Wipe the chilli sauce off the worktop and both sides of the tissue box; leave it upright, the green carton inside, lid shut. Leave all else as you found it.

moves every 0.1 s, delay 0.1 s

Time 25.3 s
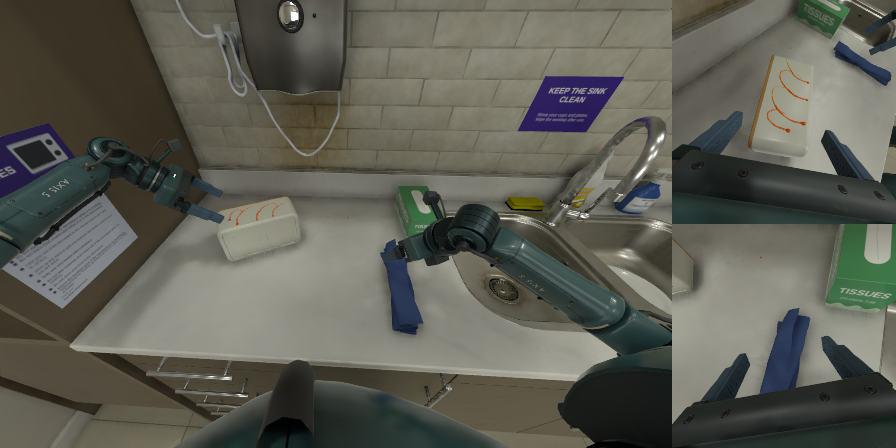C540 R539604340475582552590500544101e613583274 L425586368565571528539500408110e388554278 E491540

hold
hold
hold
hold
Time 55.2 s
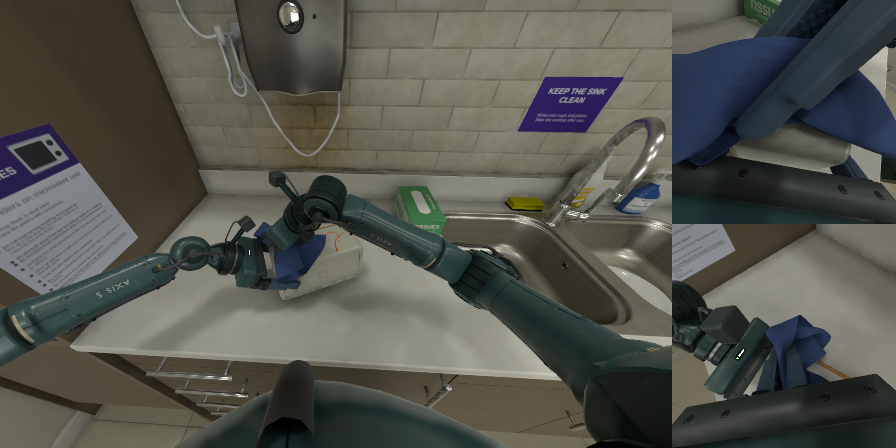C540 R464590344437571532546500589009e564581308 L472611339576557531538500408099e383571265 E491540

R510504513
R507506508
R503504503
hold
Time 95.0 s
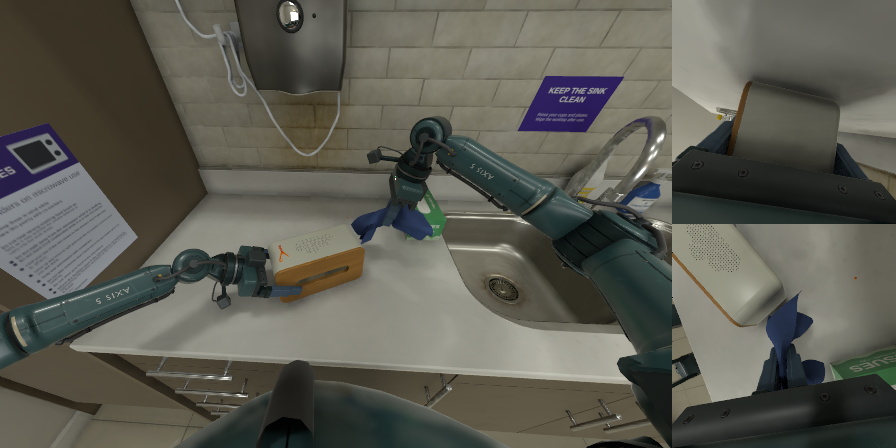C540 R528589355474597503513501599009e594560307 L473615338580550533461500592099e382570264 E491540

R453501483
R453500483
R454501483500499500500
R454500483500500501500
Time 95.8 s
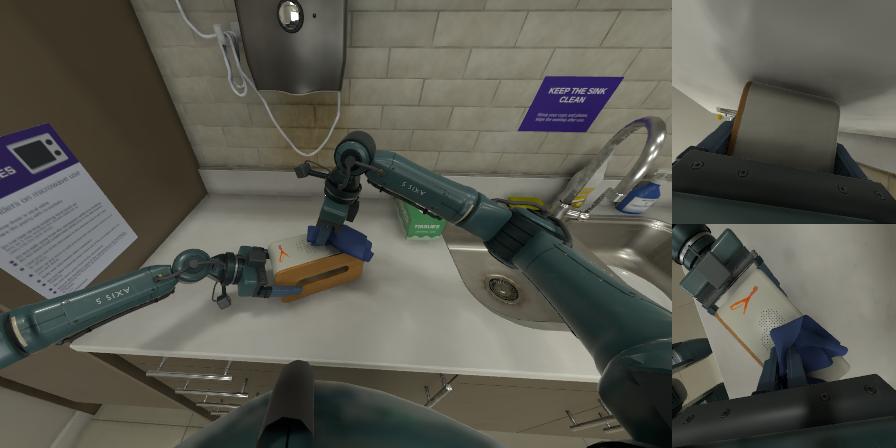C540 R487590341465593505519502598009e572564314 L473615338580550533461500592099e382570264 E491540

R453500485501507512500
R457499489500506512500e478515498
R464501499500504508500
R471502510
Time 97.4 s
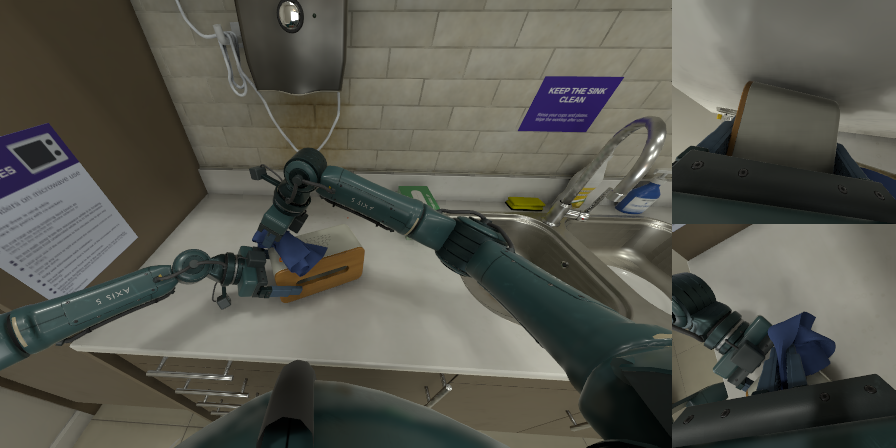C540 R462591343451587510527505596009e556568315 L473615338580550533461500592099e382570264 E491540

R500502500
R500504500
R500505500
R501506500499500500500
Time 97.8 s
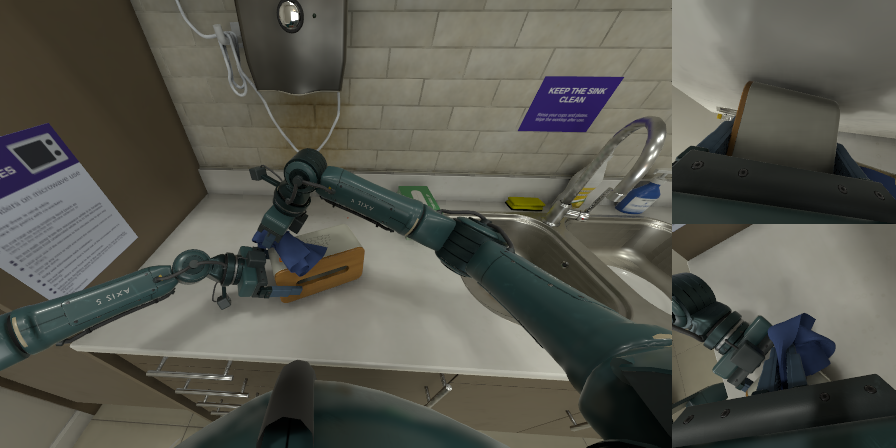C540 R462592343451586510527504596009e556568315 L473615338580550533461500592099e382571264 E491540

R499507492
R497507479
R500507486
R509506514
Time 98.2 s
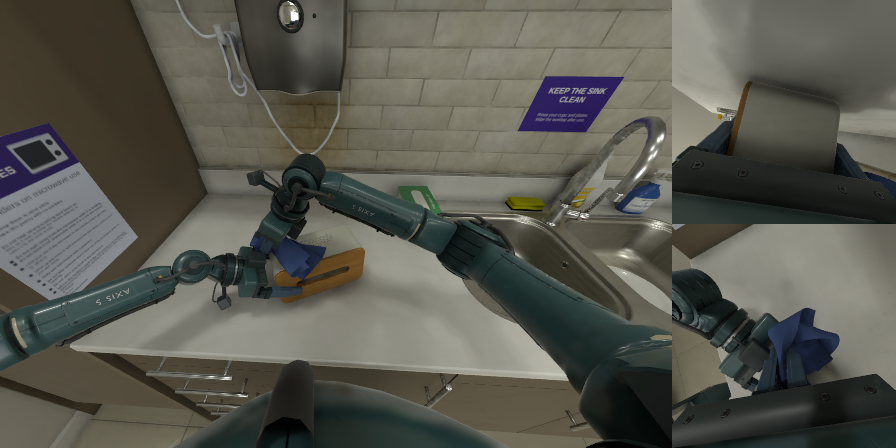C540 R461592339450586511527504596009e556570314 L474615337580550534461500592099e382571263 E491540

R511506519
R508508501
R500509478
R496508467
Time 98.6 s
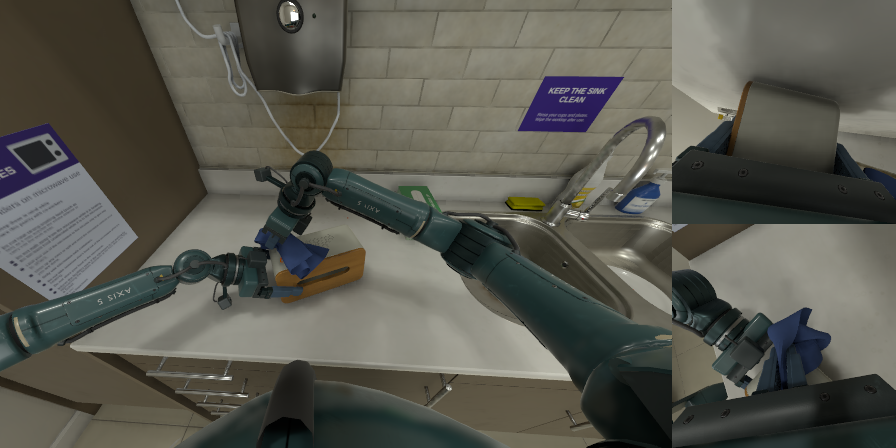C540 R463592339450586510527504596009e558570314 L474615337580550533462500592099e382571264 E491540

R498508480
R504508500
R510508519
R514508532
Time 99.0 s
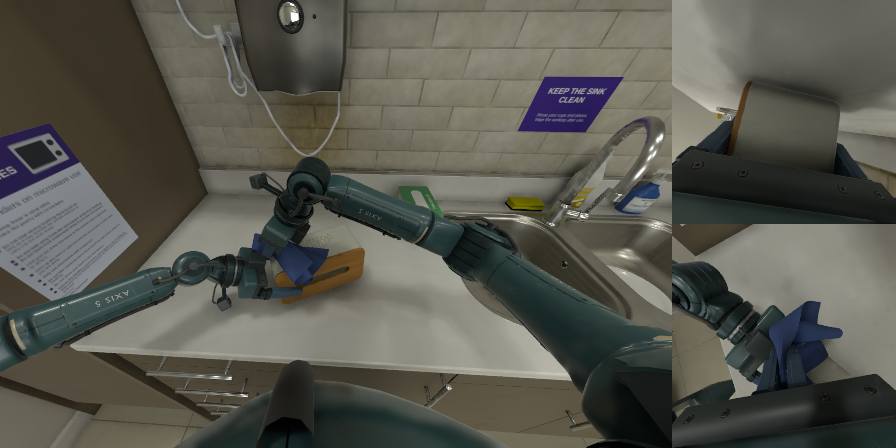C540 R464592338449586509526505597009e559570314 L474615338580550533462500592099e382571264 E491540

R511509521
R502509490
R495508467
R492508457
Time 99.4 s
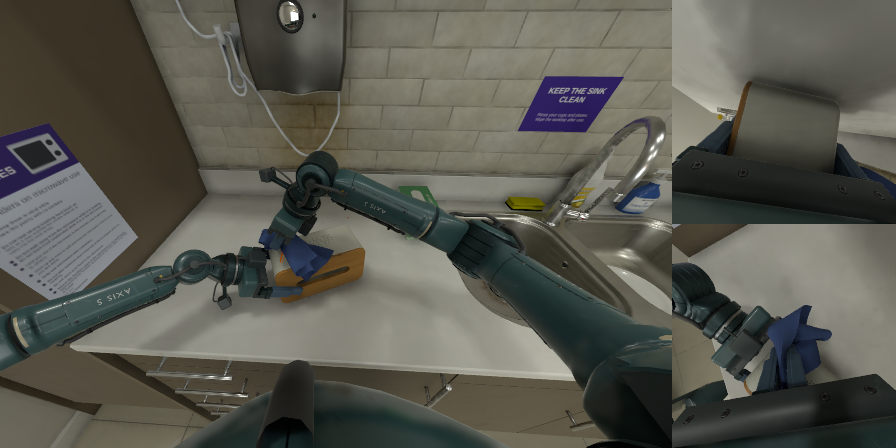C540 R465592337450586510527504596009e561570314 L474615338580550533462500592099e382571264 E491540

R496508474
R504507502
R510508522
R515508535
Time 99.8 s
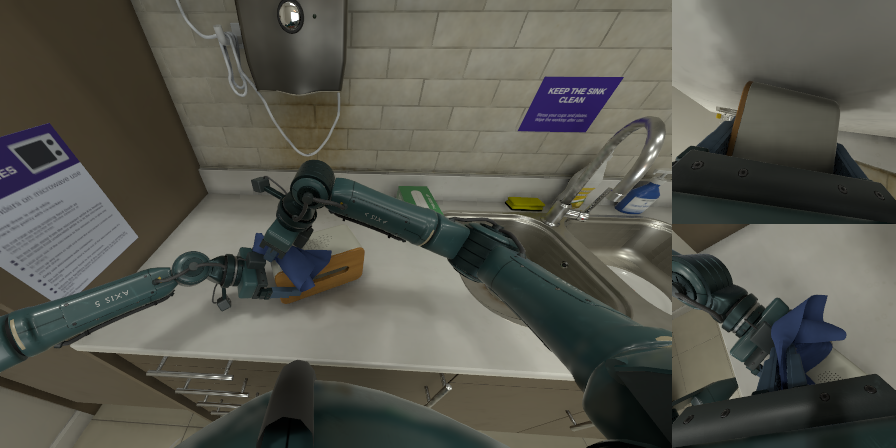C540 R466592336449586509526505596009e562570314 L473615338580550534461500592099e382571264 E491540

R511509521
R501508489
R494508464
R491507454
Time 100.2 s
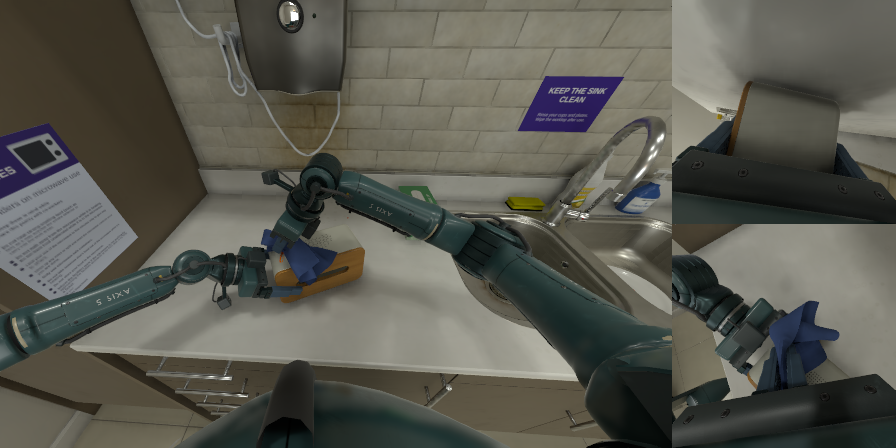C540 R467592332450586510527504596009e563570314 L473615338580550534461500592099e382571264 E491540

R496507471
R504507503
R510507525
R515508537
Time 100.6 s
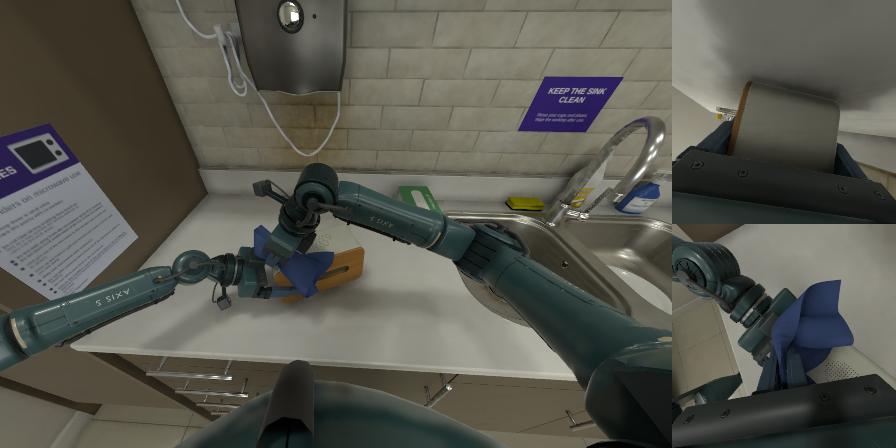C540 R468592332450586509526505596009e564570314 L473615338580550534461500592099e382571264 E491540

R511508524
R503508494
R496507472
R493507461
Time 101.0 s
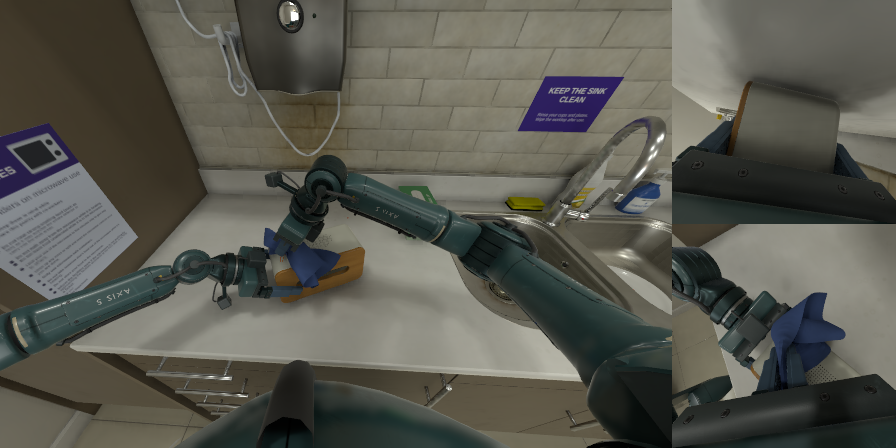C540 R469592333450586510527504596009e565570313 L473615338580550534461500592099e382570264 E491540

R497507475
R504507503
R510508523
R514508532
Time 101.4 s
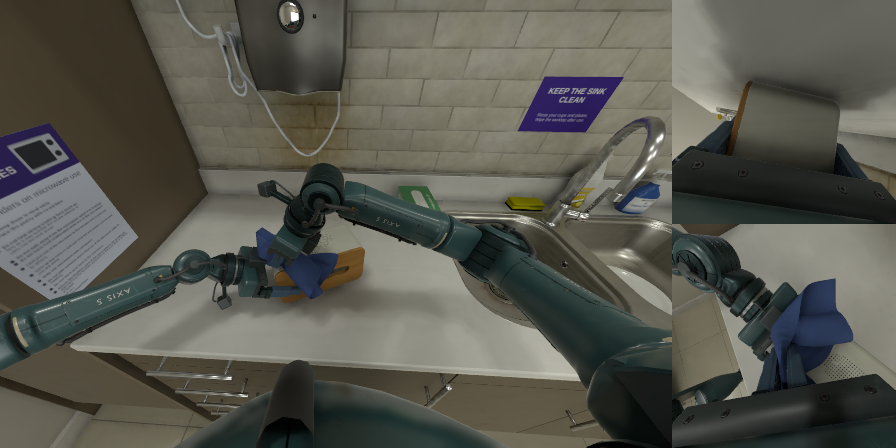C540 R471592333450586509526505596009e566570313 L473615338580550534461500592099e382570264 E491540

R510508520
R504507497
R499507479
R496507470
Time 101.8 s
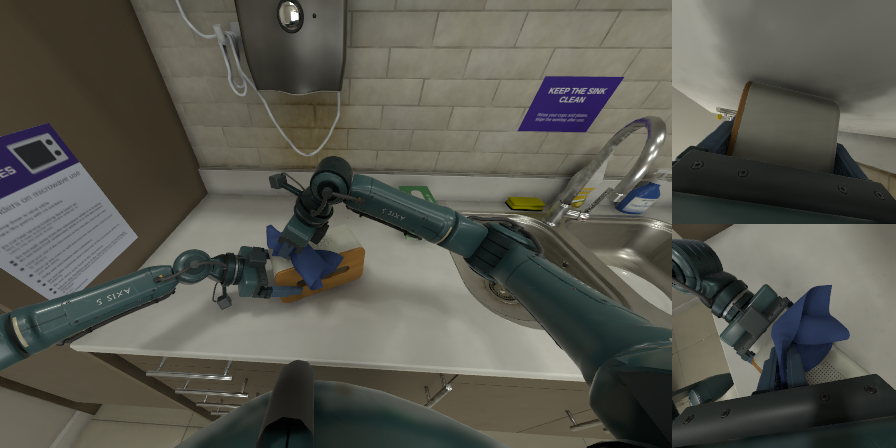C540 R472592331450586510527504596009e568570313 L473615338580550534461500592099e382570264 E491540

R500507486
R509508516
R513508530
R509508521
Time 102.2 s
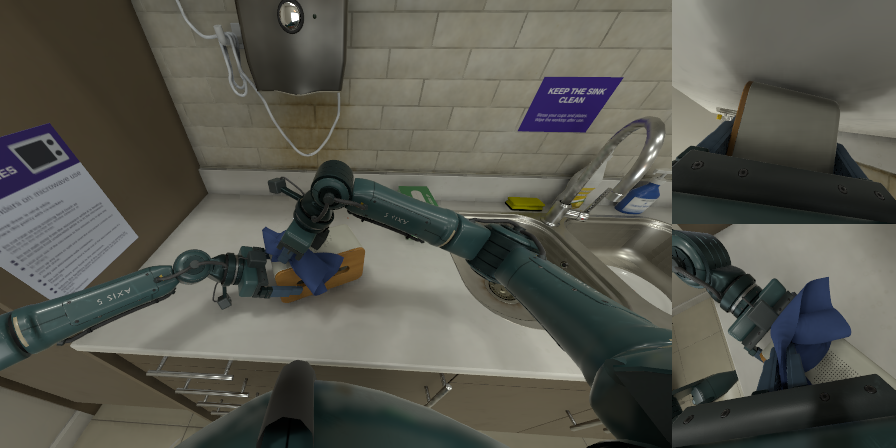C540 R474592335450586509526505596009e570570313 L473615338580550534461500592099e382571264 E491540

hold
hold
hold
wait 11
R502490502
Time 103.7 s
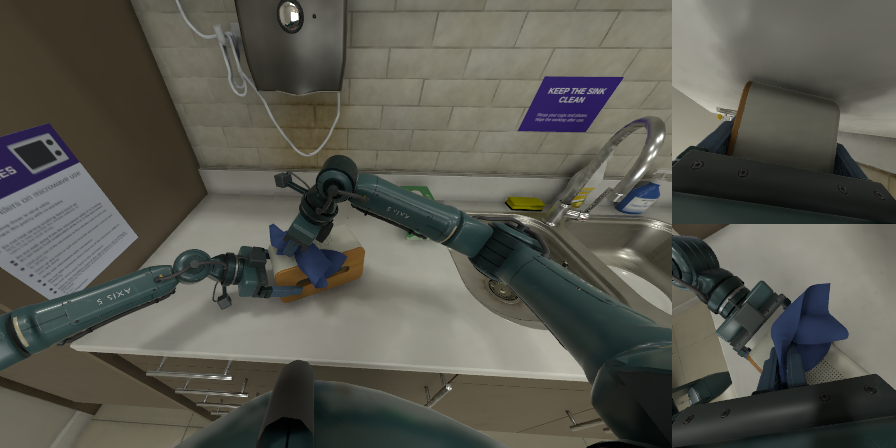C540 R474592336450586509526505596009e570570313 L473615338580550534461500592099e382571264 E491540

R504474505500501499500
R508467514500506499500
R515473523499511498500 L500500499
R523481533499515498500
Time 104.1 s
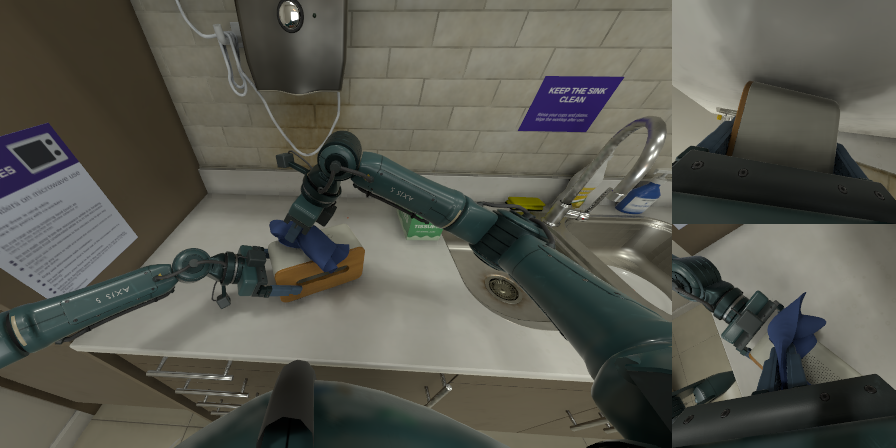C540 R478581342453587512534505594009e570563315 L473615338580551533461500592099e382570264 E491540

R528487540500518497500
R530492543500520497500
R530494544500519497500
R530498543500517497500
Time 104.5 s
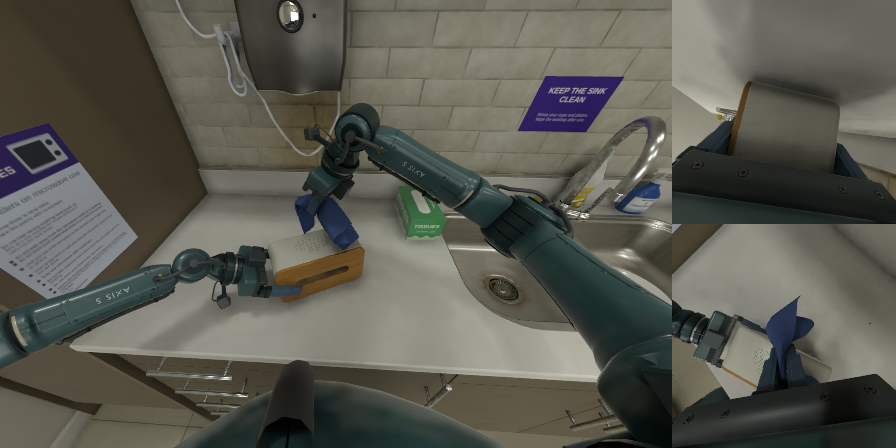C540 R491577360461589523558504581009e573558316 L473615338580551533461500592099e382570264 E491540

R530502543500516497500
R531506544500515497500
R532508545500515497500
R532508545500515498500
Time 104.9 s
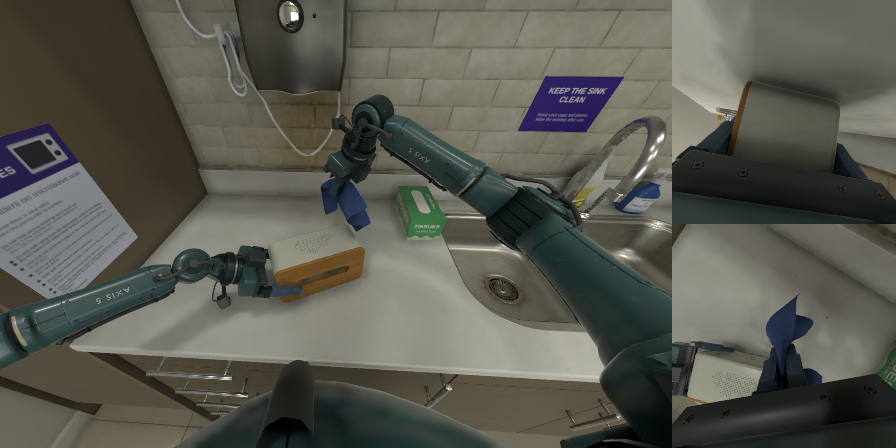C540 R504578379471591530575502566009e573554316 L473615338580550533461500592099e382570264 E491540

R531509544500514498500
R526514537500512498500
R519521528501510498500
R511532516
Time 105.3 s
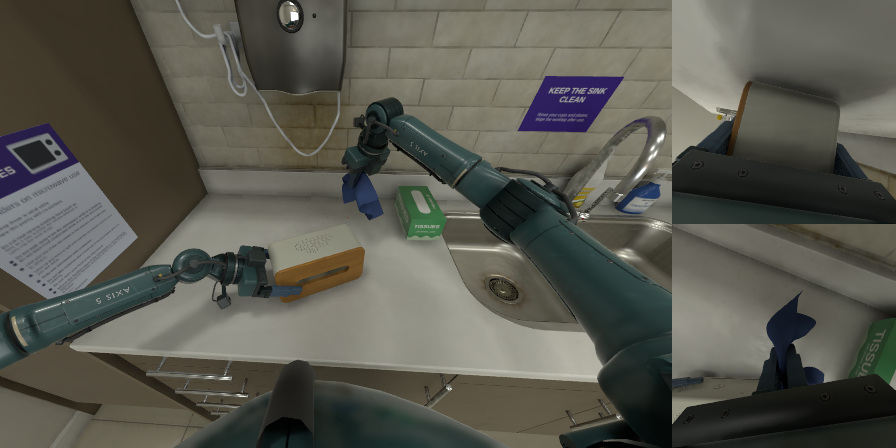C540 R517586396479591535586500550009e570553317 L473615338580550533461500592099e382570264 E491540

R504540507
R500542504502501501500
R498538505503502502500
R495533510506504505500
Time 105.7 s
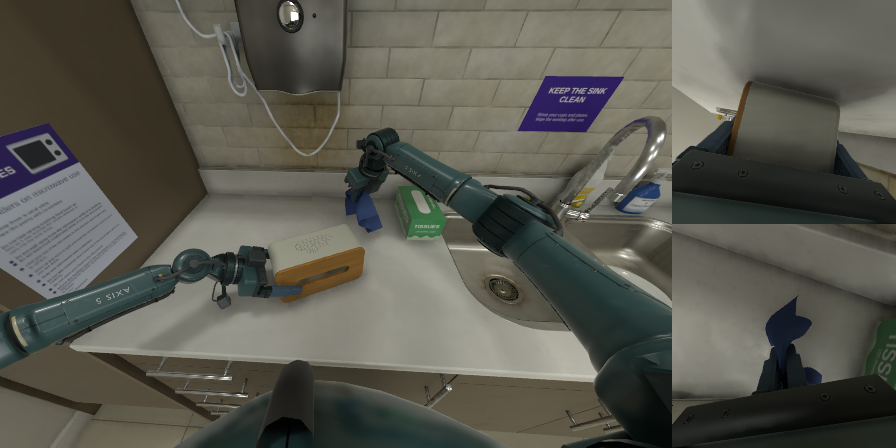C540 R517601398479590537587500549009e569561316 L473615338580550533461500592099e382570264 E491540

R492530515509505507500
R492528517511506508500
R493526518511506508500
R493522518509504507500
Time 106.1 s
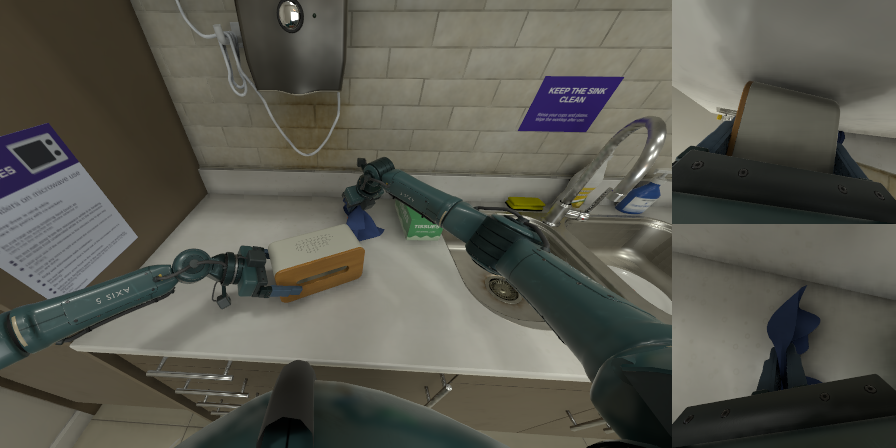C540 R514613405472581551590504543009e568569313 L473615338580550533461500592099e382570264 E491540

R492519517506503505500
R492515515
R494512512501501501500
R497506507
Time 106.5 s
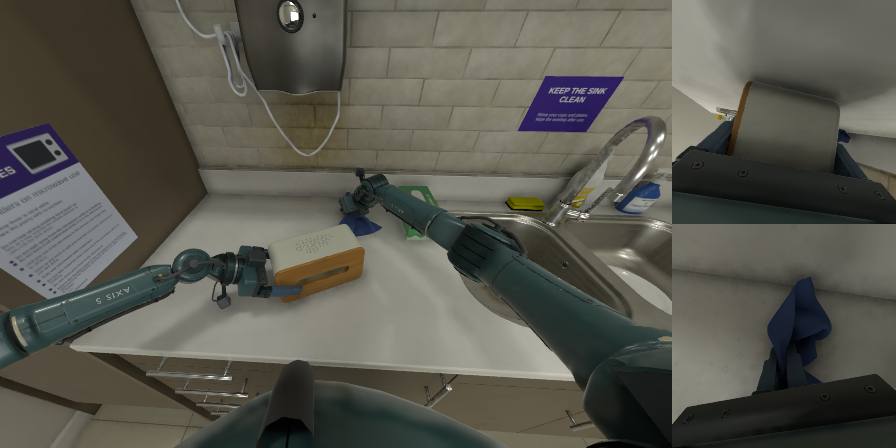C540 R510620413470576557591506541009e559570314 L473615338580550533461500592099e382570264 E491540

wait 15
R501506499
R501507499
hold
R495508496
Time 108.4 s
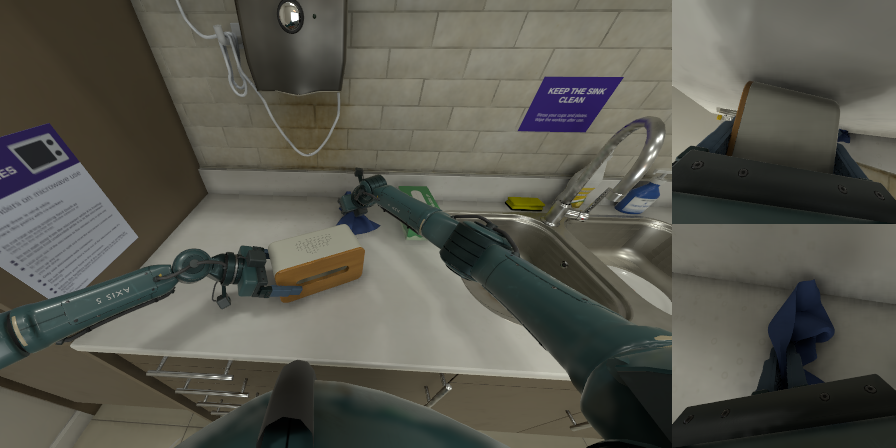C540 R510620413470576558591505541009e558570314 L473615338580551533461500592099e382570264 E491540

R479508486499501499500
R474508481
R502509494
R522509504
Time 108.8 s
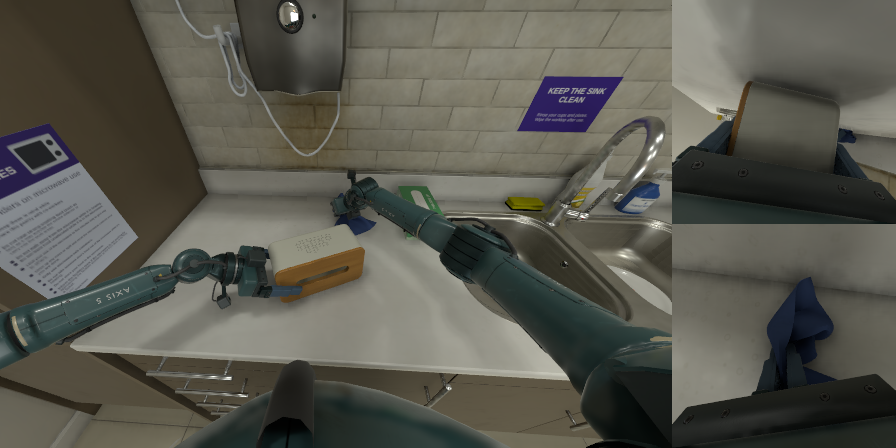C540 R503620409470575558591504541009e559572314 L473615338580551533461500592099e382570264 E491540

R506509495
R487509485
R503510494
R521510504
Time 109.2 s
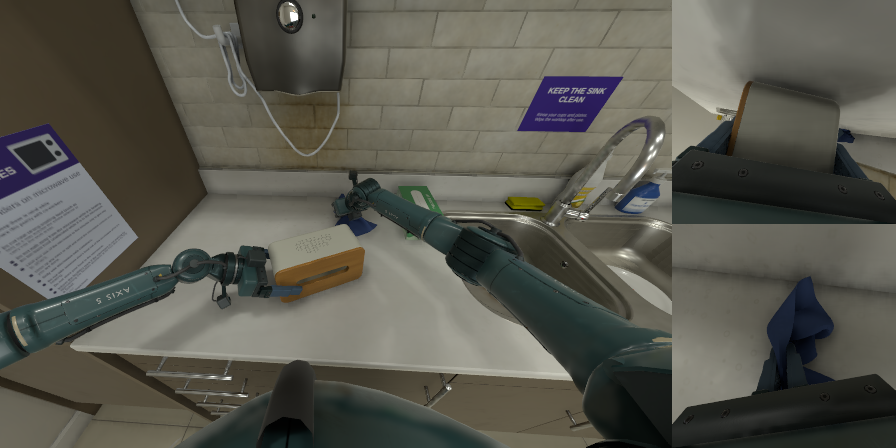C540 R504620408470575558591505541009e562572313 L473615338580551533461500592099e382570264 E491540

R506509495
R487509485
R503510494
R521510503
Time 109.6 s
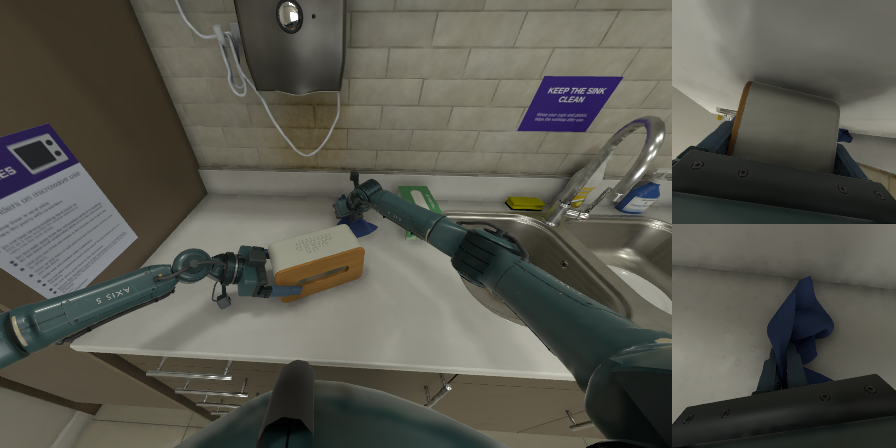C540 R505620406470575558591505541009e564573313 L473615338580551533461500592099e382570264 E491540

R506509495
R487509485
R503510494
R527510507
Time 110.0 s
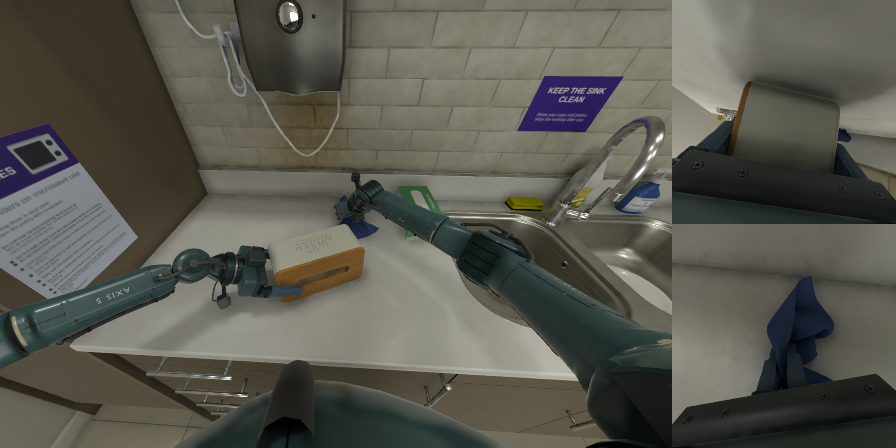C540 R507620405470575558591505541009e566573312 L473615338580550533461500592099e382570264 E491540

R527510508
R513510502
hold
hold
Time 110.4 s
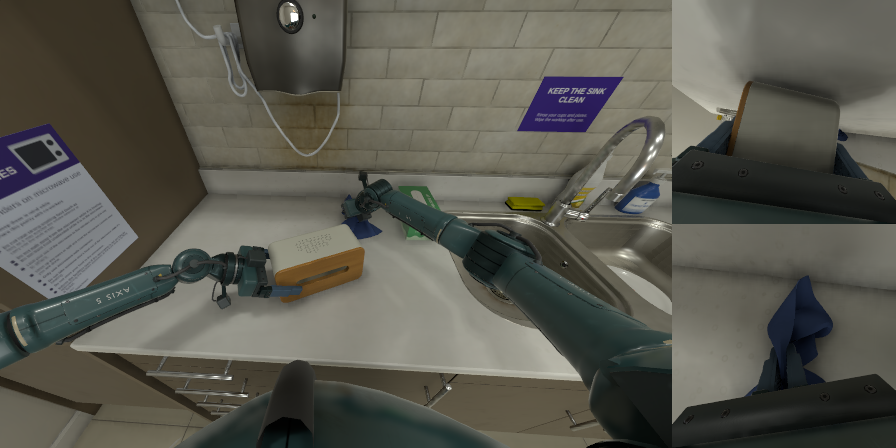C540 R513620407469575558591505541009e568573312 L473615338580551533461500592099e382570264 E491540

hold
hold
hold
R504490499
R504470499
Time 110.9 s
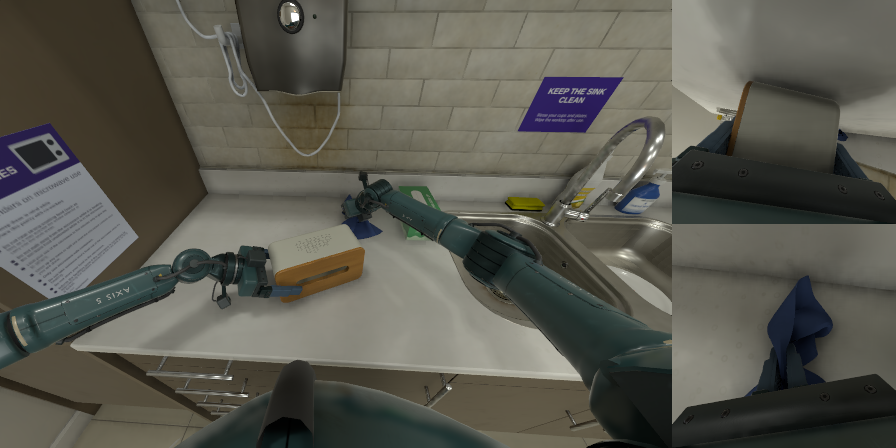C540 R514619407470576557591505541009e569572312 L473615338580550533461500592099e382570264 E491540

R502455498
R502455494
R506462487
R510470478
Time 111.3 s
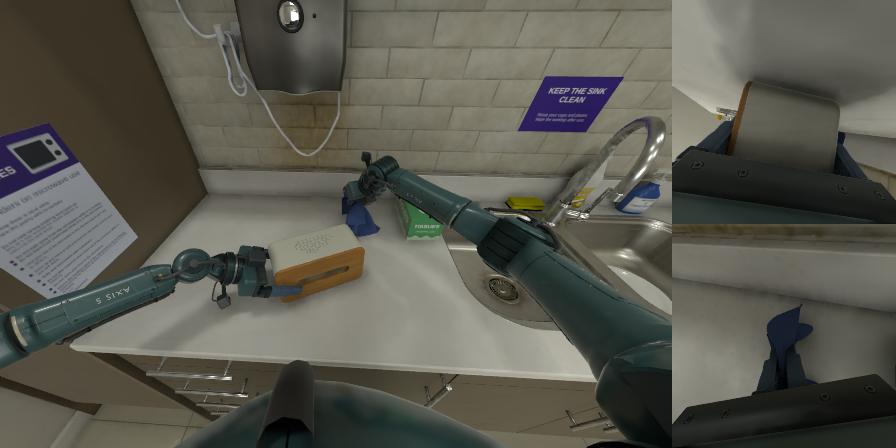C540 R515599402470577557591505541009e576566313 L473615338580550533461500592099e382570264 E491540

R514479468499500499500
R516486461499499498500
R518490456499499498500
R519491453498499498500
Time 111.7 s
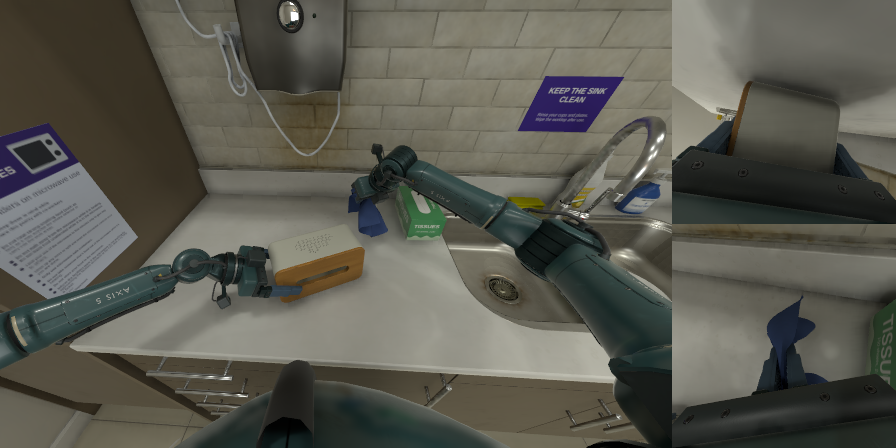C540 R522593385472578556591503542009e591565307 L473615338580550533461500592099e382570264 E491540

R520492452
R520492452498499499500
R519493452498499498500
R519492452
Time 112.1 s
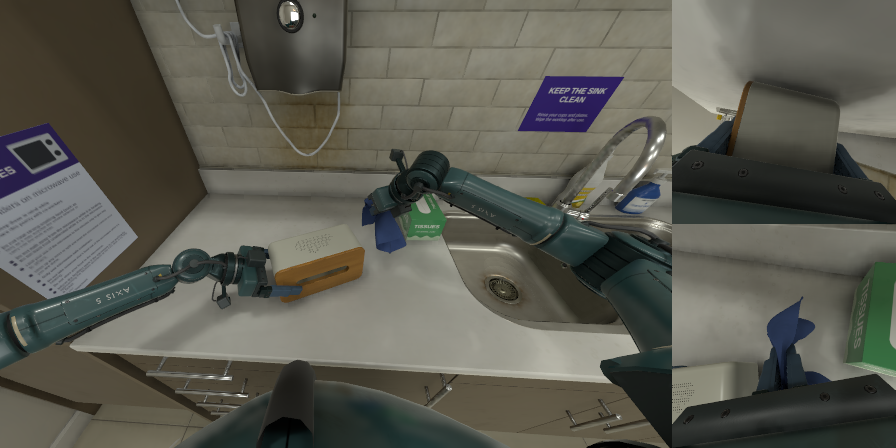C540 R529590367472580554590502543009e605563298 L473615338580550533461500592099e382570264 E491540

R519492452499500498500
R519492452498499498500
R519492452498499498500
R518492455
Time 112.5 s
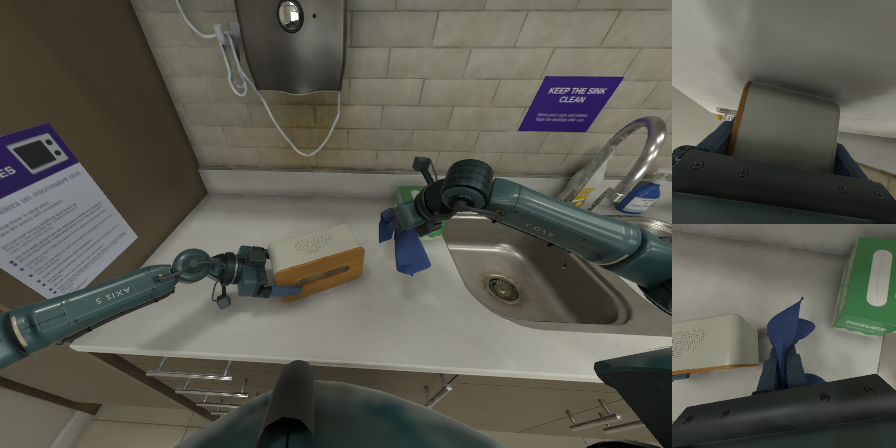C540 R537587346474581552590500544009e617559286 L473615338580550533461500592099e382570264 E491540

R511495472499500499500
R504499490
R500501499
hold
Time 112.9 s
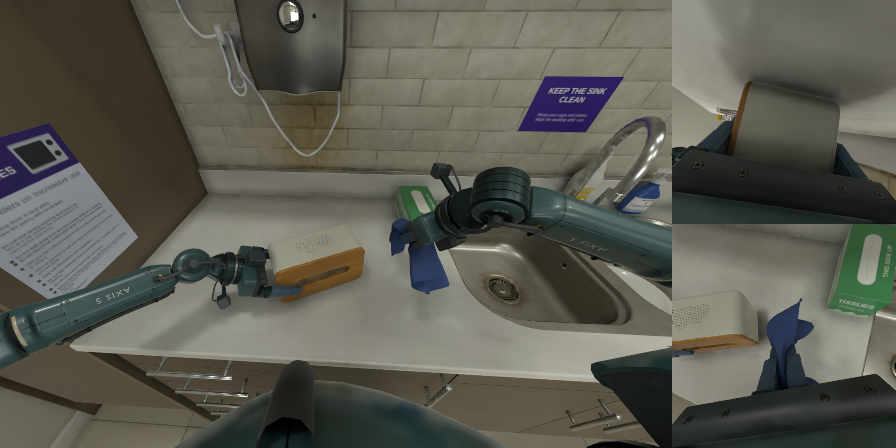C540 R540586338474582551589500545009e621556282 L473615338580550533461500592099e382570264 E491540

hold
hold
hold
hold
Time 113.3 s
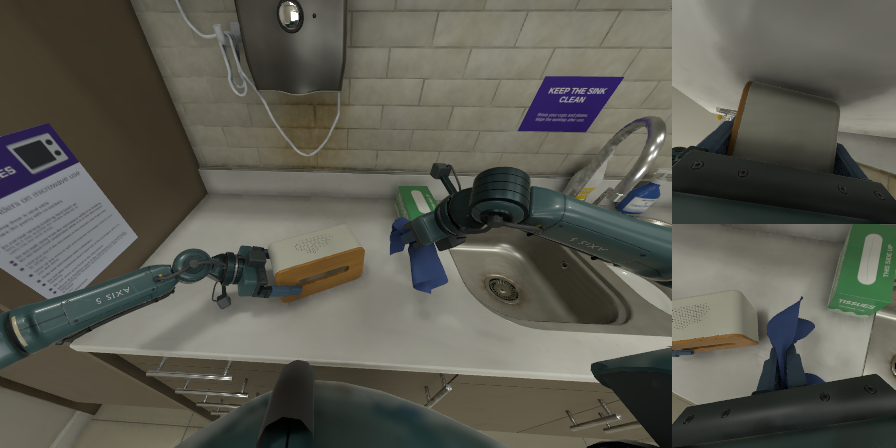C540 R540586338474582551589500545009e621556282 L473615338580550533461500592099e382570264 E491540

hold
hold
hold
hold
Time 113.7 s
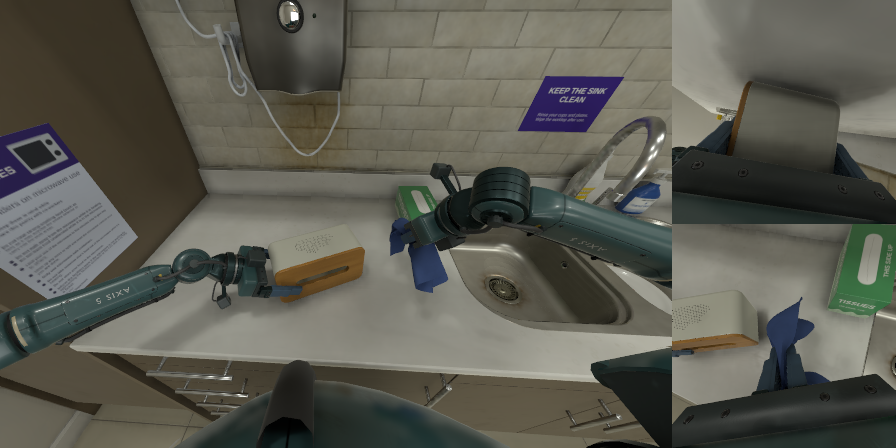C540 R540586339474582551589500545009e621556282 L473615338580550533461500592099e382570264 E491540

hold
hold
hold
hold
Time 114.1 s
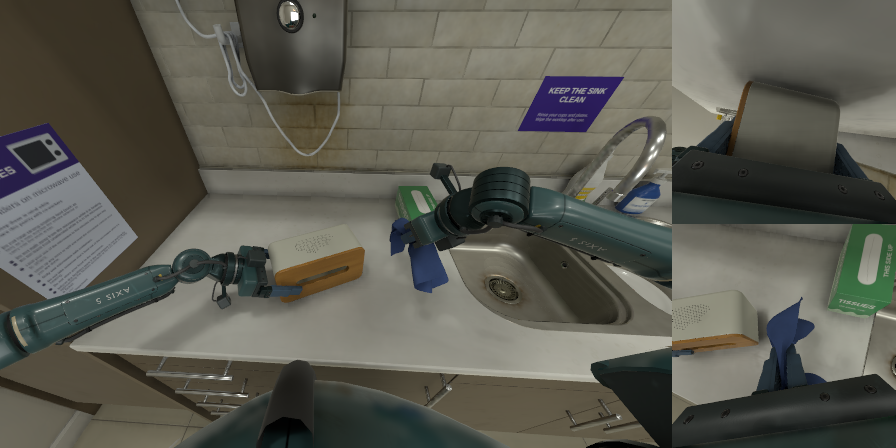C540 R540586339474582551589500545009e621556282 L473615338580550533461500592099e382570264 E491540

hold
hold
hold
hold
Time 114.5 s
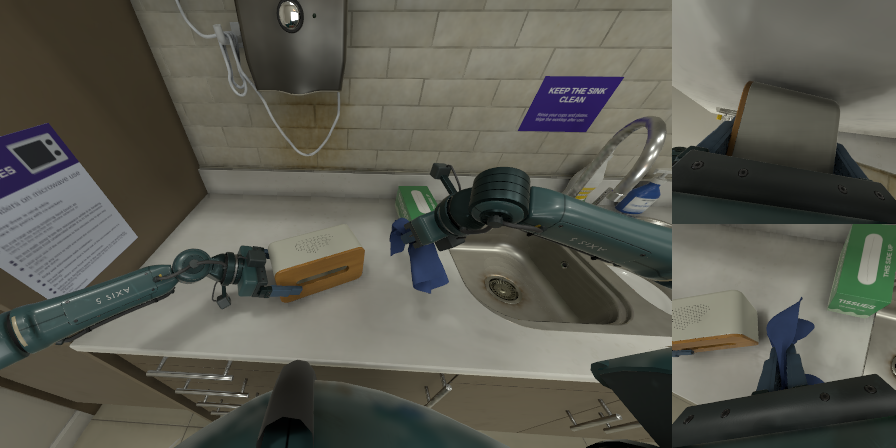C540 R540586339474582551589500545009e621556282 L473615338580550533461500592099e382570264 E491540

hold
hold
hold
hold
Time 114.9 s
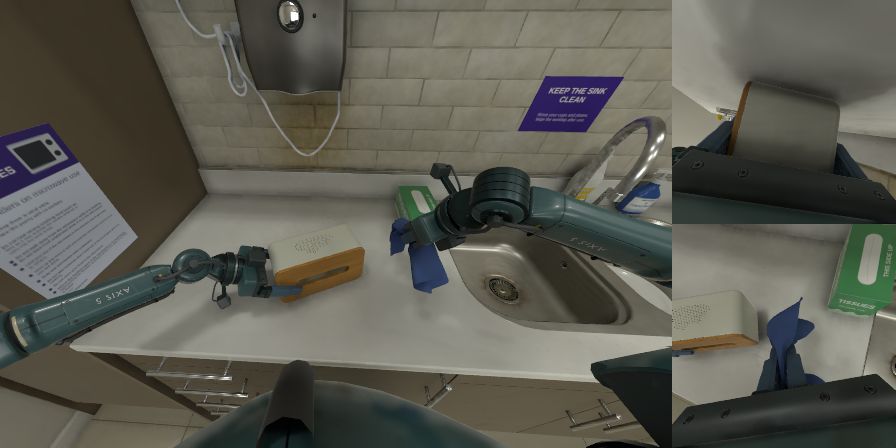C540 R540586339474582551589500545009e621556282 L473615338580550533461500592099e382570264 E491540

hold
hold
hold
hold
R500503500e502496499 L500499500500500500510
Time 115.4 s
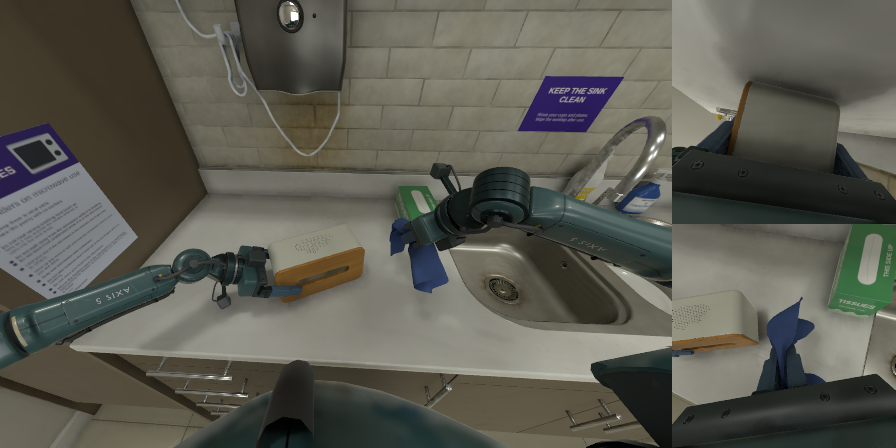C540 R540586339474582551589500545009e621556282 L473615338580550533461500592099e382570264 E491540

R500518500e501501497
R500535501
R499545500
R499545500
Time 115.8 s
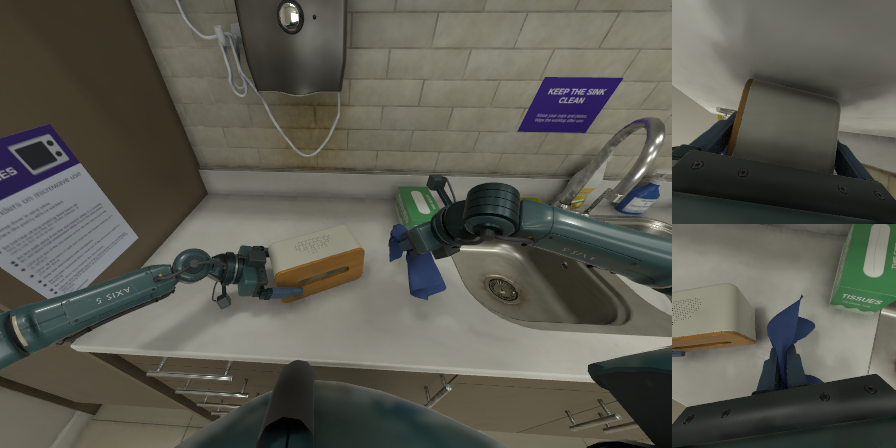C540 R540596339474582551589500545009e621559280 L473615338580550533461500592109e382570264 E491540

R499541500
R500536500 L497499499
R500531500 L484491493
R500525499500500500540 L471482487
